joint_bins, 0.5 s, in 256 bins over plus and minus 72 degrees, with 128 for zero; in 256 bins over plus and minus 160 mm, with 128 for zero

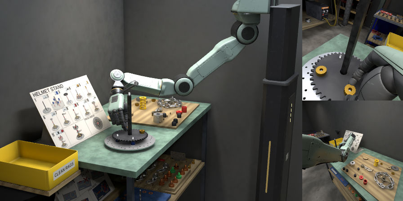R joints -35 44 60 44 -101 -51, 488 478 65, -34 -5 -94, -22 97 3, 9, tips 17 36 148, 21 75 150, 8 53 87, -14 49 77. Torso joints 627. Camera -607 2163 763, 48 -84 -27, -87 -49 0

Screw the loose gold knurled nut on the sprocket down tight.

127 102 176 110 149 186 0 129 122 131 126 133 131 128 128 123 128 129 124 128
